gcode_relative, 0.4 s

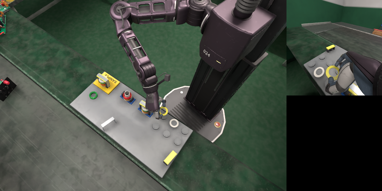R 384 1 845, -36 41 -84, 84 54 -9, 22, tips 14 15 91, 14 61 92, 5 38 55, -8 35 49, -18 34 44. Base. Camera 675 208 1617, -31 -37 -87, -76 65 0

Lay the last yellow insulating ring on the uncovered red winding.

G91 G1 X28.2 Y-91.9 Z4.8 A-2.6 B2.7 C-7.0 S6.6
M100 (thumb) 0.0 -1.0 1.1
M100 (index) 0.0 0.9 0.8
M100 (ring) 0.0 1.0 -0.9
M100 (little) -0.2 1.0 -0.7
